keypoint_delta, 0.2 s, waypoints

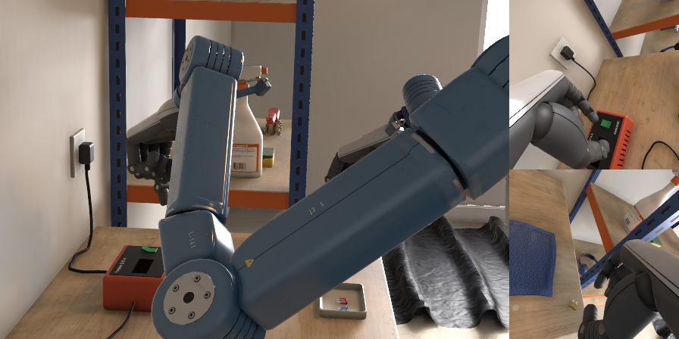R 234 513 1725, -1 100 0, -78 -1 63, 18, tips 24 39 155, 24 95 157, 9 62 106, -14 57 94, -30 56 84. L -128 413 1419, 0 100 0, 66 0 -75, 21, tips 21 -37 177, 22 -96 178, 9 -62 106, -14 -57 94, -31 -56 84. Camera 589, 1 24 97, 100 -3 0

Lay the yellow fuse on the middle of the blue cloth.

R499509500505499497497499502t499499500i500500500m500500500r500500499l500500501 L500500500497500503503500497t500500500i499500500m500500500r500500500l501500500
